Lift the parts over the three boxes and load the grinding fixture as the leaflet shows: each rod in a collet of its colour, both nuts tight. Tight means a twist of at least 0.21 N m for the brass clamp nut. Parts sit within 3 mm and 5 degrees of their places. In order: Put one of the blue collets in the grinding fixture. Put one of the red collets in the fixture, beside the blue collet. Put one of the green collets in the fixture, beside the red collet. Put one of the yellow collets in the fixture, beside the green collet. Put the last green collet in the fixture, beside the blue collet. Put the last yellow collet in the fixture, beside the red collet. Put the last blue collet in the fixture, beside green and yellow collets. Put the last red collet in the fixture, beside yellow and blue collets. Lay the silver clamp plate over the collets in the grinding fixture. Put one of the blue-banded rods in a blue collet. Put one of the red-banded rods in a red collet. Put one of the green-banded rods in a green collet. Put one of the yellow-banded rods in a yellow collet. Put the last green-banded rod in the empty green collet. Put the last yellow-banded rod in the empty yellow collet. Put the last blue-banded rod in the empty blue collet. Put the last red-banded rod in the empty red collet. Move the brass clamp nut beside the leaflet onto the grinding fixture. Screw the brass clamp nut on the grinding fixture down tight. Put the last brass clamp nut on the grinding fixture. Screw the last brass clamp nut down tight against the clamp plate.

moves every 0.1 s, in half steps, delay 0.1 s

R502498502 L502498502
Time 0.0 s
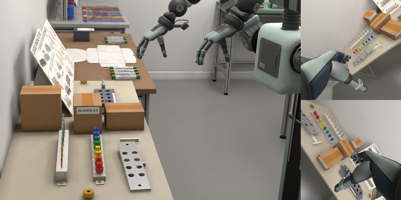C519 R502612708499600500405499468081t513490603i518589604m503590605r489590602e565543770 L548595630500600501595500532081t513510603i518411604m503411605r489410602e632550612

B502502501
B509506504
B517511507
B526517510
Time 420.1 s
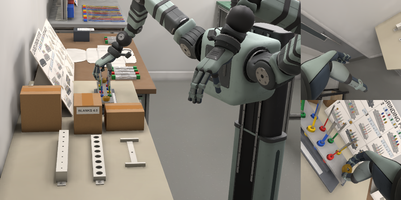C519 R450660784500600500405500470023t513520604i520555605m505556605r492535547e493562760 L533594546500600501572500569081t513510603i518411604m503411605r489410602e613558575

Ri497485495m499486495
R501498502500502500500r500501499
R501500502500514500500m499486494
R499500502500526500500
R499500502500532500500
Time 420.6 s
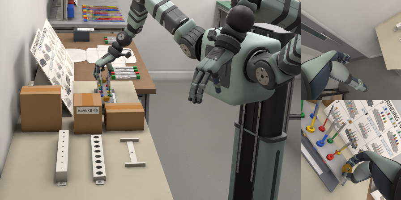C519 R450660784500600500404500473022t512521604i520555605m505556605r492537547e493562760 L533594546500600501572500569081t513510603i518411604m503411605r489410602e613558575

R499500504502534501500
R499500504502536501500
R500498506502536499500t508531488i498486495
R500498508500534500500
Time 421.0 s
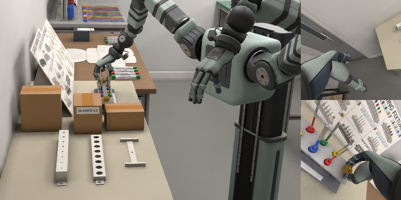C519 R449660784500600500400500497021t507521604i520553605m506556605r492537547e492559755 L533594546500600501572500569081t513510603i518411604m503411605r489410602e613558575

R500500508500534500500t513531488m499485494
R502500506500536500500
R501498504502536499500
R502498501502534499500t514531488i497486495
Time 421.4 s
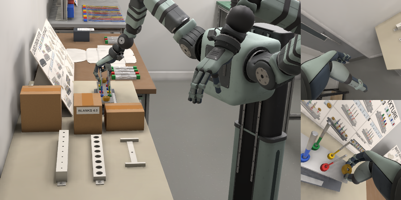C519 R449660785500600499402500518020t506521604i521553605m506555605r492537547e492556750 L533594546500600501572500569081t513510603i518411604m503411605r489410602e613558575

R502500499500534500500
R502498501500534500500t517531487m499488494
R502498501500534500500
R501500496500534500500t518530487i496484494
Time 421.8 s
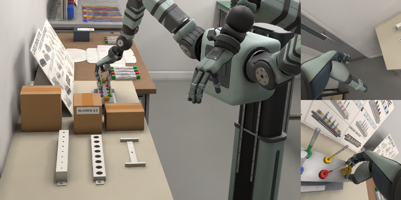C519 R450660785500600500410500544018t505523603i521554605m506554604r492537547e490555744 L532594546500600501572500569081t513510603i518411604m503411605r489410602e613558575

R498498492500534500500i496482493m499492497
R498498492500534500500
R493498490500530500500t516526488i497480492m500498500
R490498488498520501500t508527489i497481494m500494498
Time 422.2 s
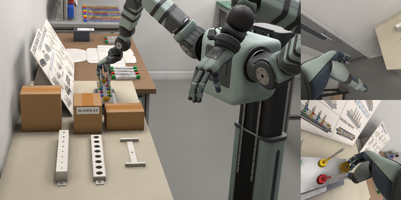C519 R451660787500600501424500565011t508527603i521555605m504546601r492537547e488555737 L533594547500600500573500569081t513510603i518411604m503411605r489410602e612558575

hold
hold
hold
Rm500495498
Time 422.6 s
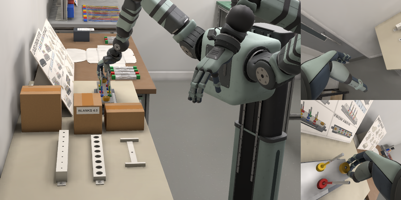C519 R451660787500600501431500572003t503533601i521553606m504544601r492537547e487555734 L533594547500600500572500569081t513510603i518411604m503411605r489410602e612558575

Rt511511496i497490496m500501500r500499502
R494498485t509492503i498503499m501513503r500499504
R497498484498498501500t505474506i500514500m501520503r500497506
Rt507470506i501516500m501518502r500499505
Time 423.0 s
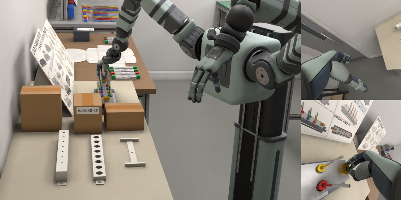C519 R450660787500600501431500572000t504540598i520552605m504549603r492536548e487555734 L532594547500600500572500569081t513510603i518411604m503411605r489410602e612558575

Rt510467505i500512500r500499504
Rt512469504i500504500r500500503
Rt517474501
Rt506495500
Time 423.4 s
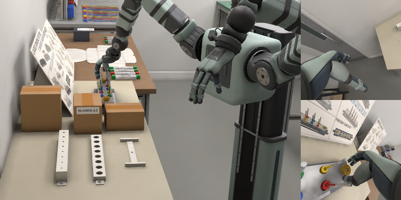C519 R449659784500600500430500571044t510510604i520567605m505566605r492534554e487555733 L533595545500600501572500569081t513510603i518411604m503411605r489410602e613558575

R503500503t500507500
R506498500500492500500t497511501
R505498496500458500500t497508501
R501498498498422501500
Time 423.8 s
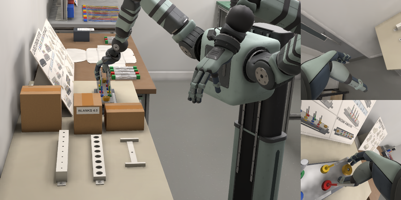C519 R449660785500600500430500571048t515506604i520567605m505566605r492534555e487555734 L532594546500600500572500569081t513510603i518411604m503411605r489410602e613558575

R501498502498404501500
R501500504498400501500t499501500
R501500502499400502500
R500498500499406502500
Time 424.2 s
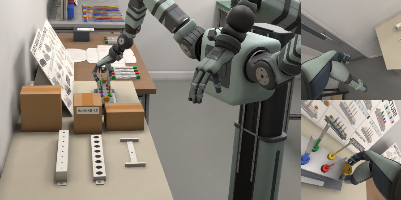C519 R450660784501600500401501514042t513512605i520567605m505566605r492534555e492557751 L533594546500600501572500569081t513510603i518411604m503411605r489410602e613558575

R502498499498440501500
hold
hold
hold
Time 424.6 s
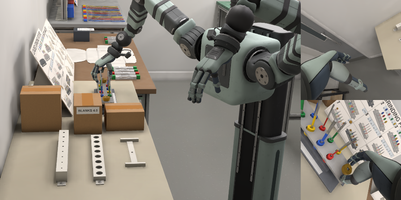C519 R449661785500600500405500469042t513512605i520567605m505566605r492534555e493562761 L532594546500600501572500569081t513510603i518411604m503411605r489410602e613558575

Rt500501500i500498500m500499500
Rt500505500i500495500m500496500
hold
Rt500505500i500495500m500496500
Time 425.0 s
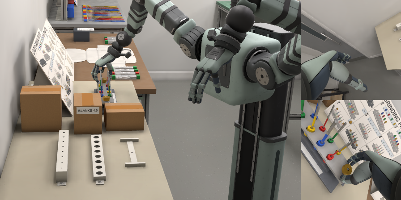C519 R449660784500600499405500470039t513513605i520565605m505565605r492534555e493562761 L532594546500600501572500569081t513510603i518411604m503411605r489410602e613558575

Rt500504500i500495500m500496500
Rt500504500i500495500m500496500
Rt500505500i500495500m500496500
Rt500499500i500495500m500496500
